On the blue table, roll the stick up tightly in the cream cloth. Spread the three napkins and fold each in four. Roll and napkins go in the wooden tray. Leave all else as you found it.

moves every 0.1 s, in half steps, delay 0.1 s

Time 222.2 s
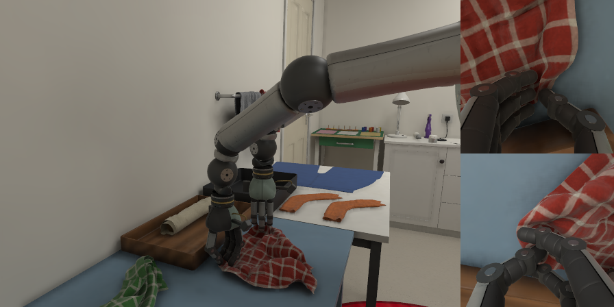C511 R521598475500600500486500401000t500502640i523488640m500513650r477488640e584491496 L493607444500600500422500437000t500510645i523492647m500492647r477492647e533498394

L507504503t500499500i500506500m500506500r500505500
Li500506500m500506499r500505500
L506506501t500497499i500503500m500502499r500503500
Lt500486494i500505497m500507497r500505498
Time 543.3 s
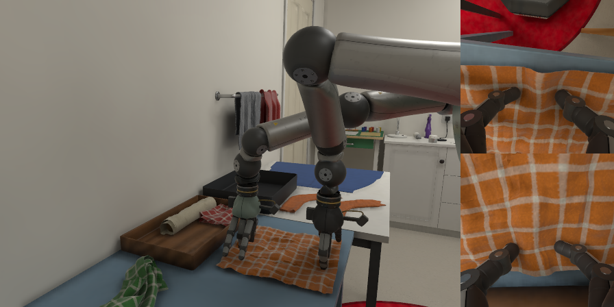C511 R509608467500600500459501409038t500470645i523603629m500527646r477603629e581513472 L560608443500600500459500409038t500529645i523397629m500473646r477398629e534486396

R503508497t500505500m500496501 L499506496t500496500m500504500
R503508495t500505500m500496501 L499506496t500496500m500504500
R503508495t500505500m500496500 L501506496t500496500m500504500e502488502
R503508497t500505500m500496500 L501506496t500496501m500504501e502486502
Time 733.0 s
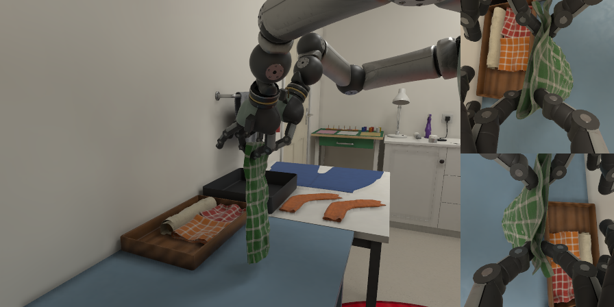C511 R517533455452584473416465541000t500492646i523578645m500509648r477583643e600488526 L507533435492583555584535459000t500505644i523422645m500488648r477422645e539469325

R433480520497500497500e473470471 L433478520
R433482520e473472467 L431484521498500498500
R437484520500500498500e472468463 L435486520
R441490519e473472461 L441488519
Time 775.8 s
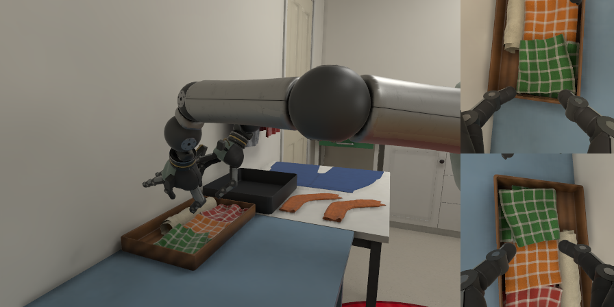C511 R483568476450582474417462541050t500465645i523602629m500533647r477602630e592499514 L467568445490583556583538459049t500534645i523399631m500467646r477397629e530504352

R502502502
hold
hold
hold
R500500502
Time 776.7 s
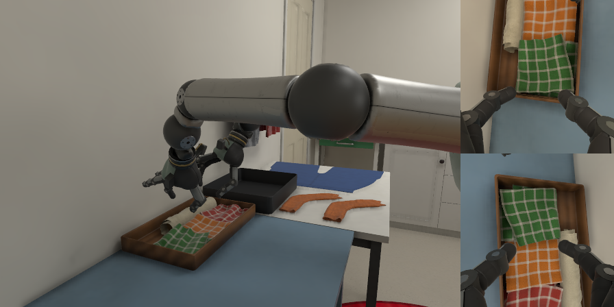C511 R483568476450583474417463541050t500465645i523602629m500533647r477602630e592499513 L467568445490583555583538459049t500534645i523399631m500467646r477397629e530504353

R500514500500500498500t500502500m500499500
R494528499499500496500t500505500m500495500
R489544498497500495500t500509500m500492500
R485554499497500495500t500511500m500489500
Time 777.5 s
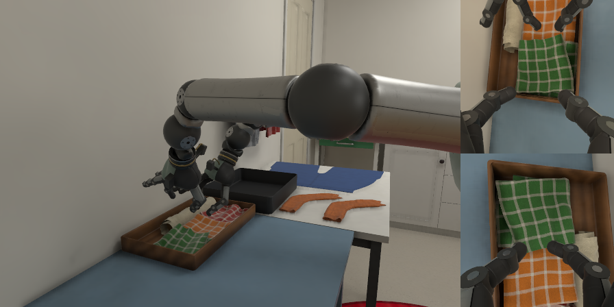C511 R477587476458586470414472542018t500481645i523602629m500517647r477602630e584513498 L467568445490583555583538459049t500534645i523399631m500467646r477397629e530504353

R490550500497502495500t500502500i500501500m500498500r500501500e482550424
R494542501497502497500t500505500m500495500
R500534502t500501500m500500501
R504526501500500498500t500505498i500499501m500493498r500499501
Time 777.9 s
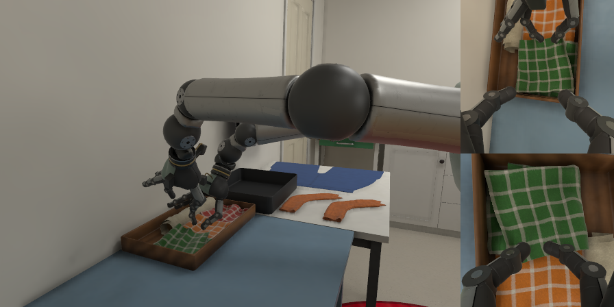C511 R474597475461586469413476543012t500484645i523602630m500514647r477602630e581523484 L467568445490583556583538459049t500534645i523399631m500467646r477397629e530504352

R507522503t500502500i500501499m500499500r500501499e501524487
R508520498t500503499i500501499m500496499r500501499e504514499
R507512503t500506498i500499501m500492497r500498501e501506504
R508508500498500500500t500500501i500501499m500500501r500501499e501506504
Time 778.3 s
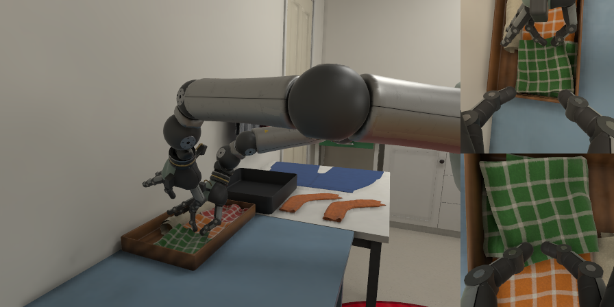C511 R474601475462587469413477543005t500487644i523601631m500510645r477601631e581527483 L467568445490583555583538459049t500534645i523399631m500467646r477397629e530504352

R510504500t500499501m500502501r500503497e499500506
R510500498r500504496e501496506
R512500498i500502498r500504496
R515500495
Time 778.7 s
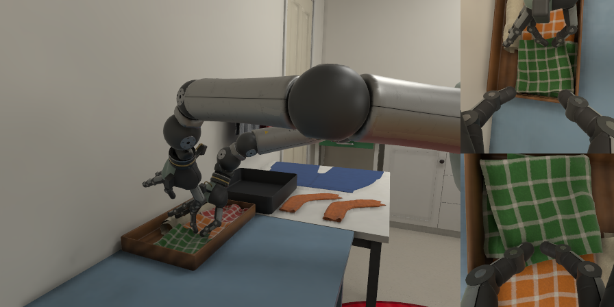C511 R475602475462587468413478543007t500487645i523601631m500511646r477600632e581525485 L467568445490583555583538459049t500534645i523399631m500467646r477397629e530504352

R515498495r500502498
R513498495
R513500493
R513500493
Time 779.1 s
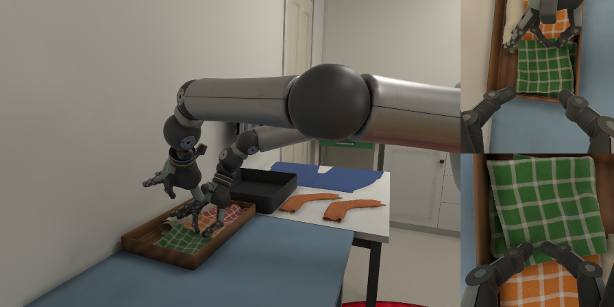C511 R476602473462587468413477543007t500487645i523601631m500512646r477598633e582522489 L467568445490583555583538459049t500534645i523399631m500467646r477397629e530504352

R513500495r500503498e500502498
R513500495
R511500496r500504496
R509500496
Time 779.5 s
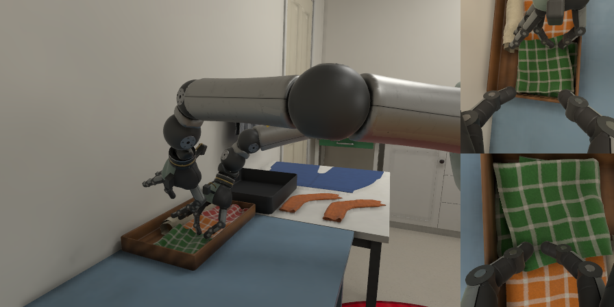C511 R478602472462587468413477543007t500487645i523601631m500512646r477600631e582521491 L467568445490583555583538459049t500534645i523399631m500467646r477397629e530504352

R508500498
hold
hold
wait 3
R508502500
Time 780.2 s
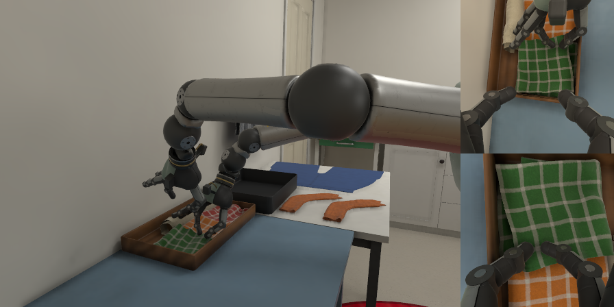C511 R478602472462587468413477543007t500487645i523601631m500512646r477602629e582521492 L467568445490583555583538459049t500534645i523399631m500467646r477397629e530504352

hold
hold
hold
R504484501t500496500m500504500 L509500496t500504500m500497500
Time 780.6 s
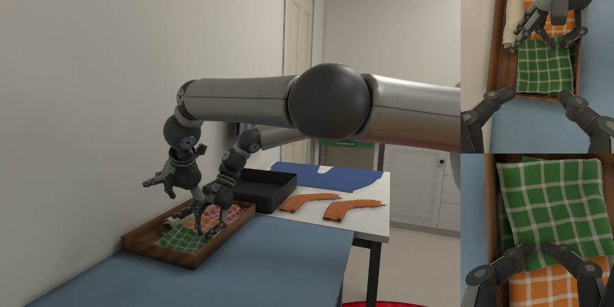C511 R478602472462587468413477543007t500487645i523601631m500512646r477602629e582521492 L467568445490583555583538459049t500534645i523399631m500467646r477397629e530504352

R504468501t500493500m500507500 L514498491t500507500m500493500
R507452503502500500500t500490500m500510500 L521492485498500500500t500510500m500490500
R511442504t500488500m500512500 L525490482
R520436508502500500500t500487500m500512500 L526490480496500499500
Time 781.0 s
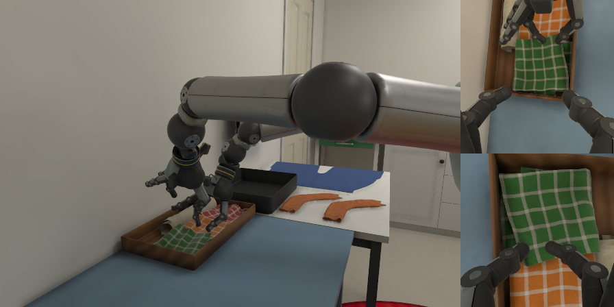C511 R478592472462587469413477543024t500478645i523601631m500520646r477602629e583514495 L471566442490583555583537459065t500542645i523399631m500459647r477397629e531504347

R529440510504502499500t500487500m500513500 L526488480493498497500
R536444517504502499500t500487500m500512500 L525488482493498497500
R543448518504500499500t500487500m500512500 L523488483493500497500
R547452519504500499500t500488500m500512500 L524488481493500497500
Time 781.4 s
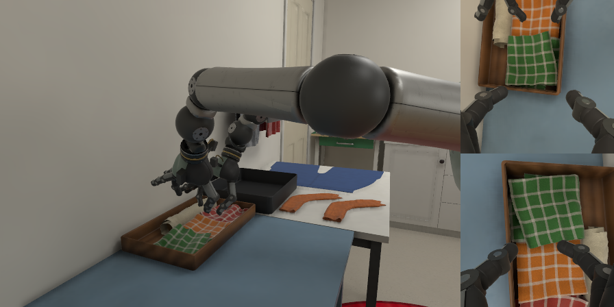C511 R485579475462588472413476543052t500464645i523601631m500534646r477602629e588503507 L476564437491586551584534458069t500544645i523399631m500457646r477397629e532502344

R551454518504500499500e530456545 L524488481495498497500
R553458517504500499500m500505500e531456540 L526492478496498499500
R555462519504500499500 L528492478494500499500
R557466519503502497500 L526490480493500497500
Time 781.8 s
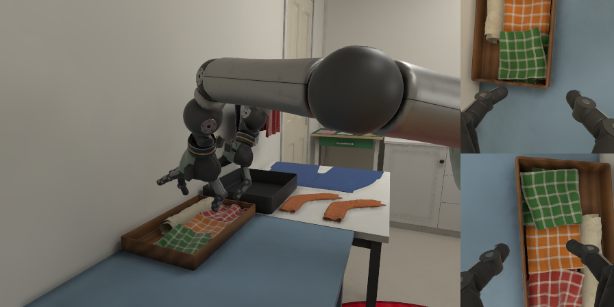C511 R496569479462589475413475543068t500457645i523601631m500542646r477602629e596494518 L481562432491588547585531457069t500544645i523399631m500457646r477397629e534500340

R557468519503502497500 L525492482495498497500e507484492
R559472520504500499500 L523494481496498499500
R563476517504500499500 L523492481496500499500
R563478517 L525494482496500499500
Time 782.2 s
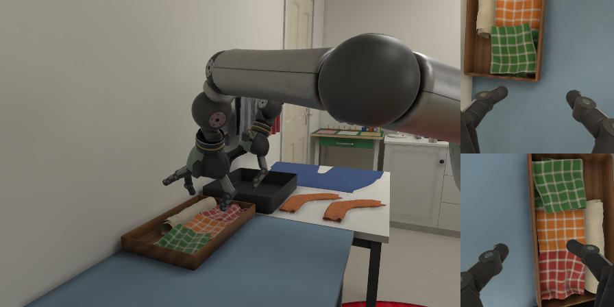C511 R509563483462590478414474543069t500456645i523601631m500543646r477602629e605489528 L486560428492590544586528457069t500544645i523399631m500457646r477397629e536498336

R563484517503500497500e539478531 L523496483496498499500
R552488516e531480522 L518496488
R537494511502500500500 L512498491498500498500
R520500506
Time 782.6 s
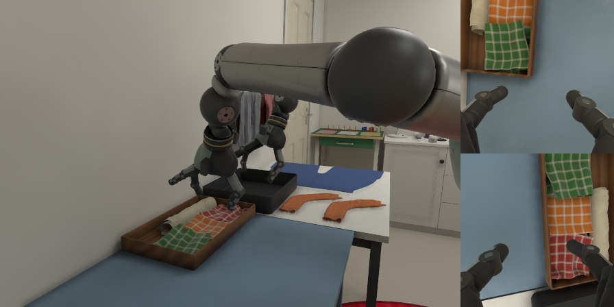C511 R520560486462590480413474543069t500456645i523601631m500543646r477602629e613486534 L489559425493591542586527457069t500544645i523399631m500457646r477397629e537497334

L504502499
hold
R502500500
hold
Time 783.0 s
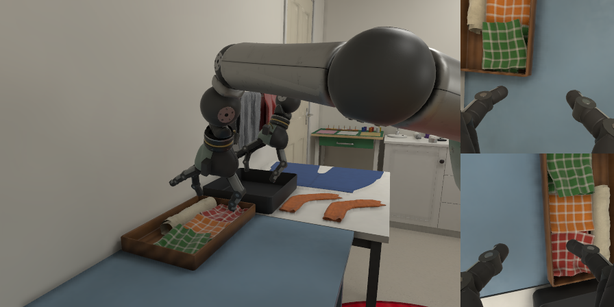C511 R520560486463591480413474543069t500456645i523601631m500543646r477602629e613486534 L489559425493591542586526457069t500544645i523399631m500457646r477397629e537497333

hold
L502500502
R500502500
hold
hold
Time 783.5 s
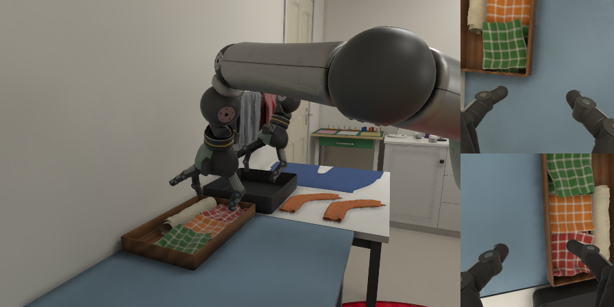C511 R520560486463591480413474543069t500456645i523601631m500543646r477602629e613486534 L489559425493591542586526457069t500544645i523399631m500457646r477397629e537497334

hold
hold
hold
R502500502
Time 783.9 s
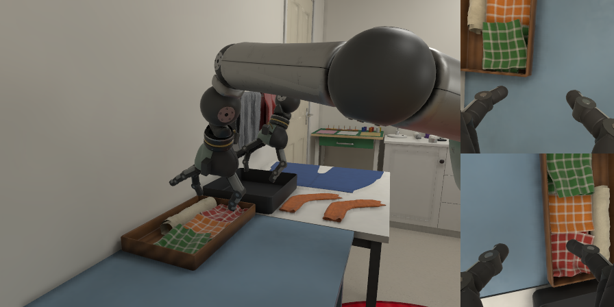C511 R520560486463591480413474542069t500456645i523601631m500543646r477602629e613486534 L489559425493591542586526457069t500544645i523399631m500457646r477397629e537497334

hold
hold
hold
hold
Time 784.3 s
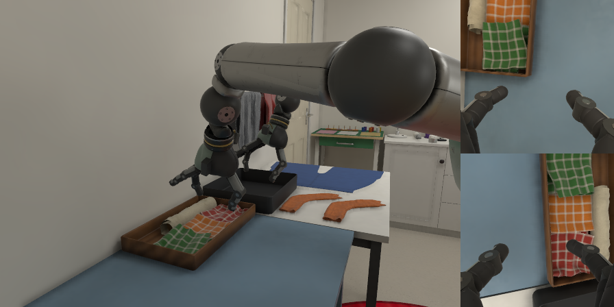C511 R520560486463591480413474542069t500456645i523601631m500543646r477602629e613486534 L489559425493591542586526457069t500544645i523399631m500457646r477397629e537497334

done
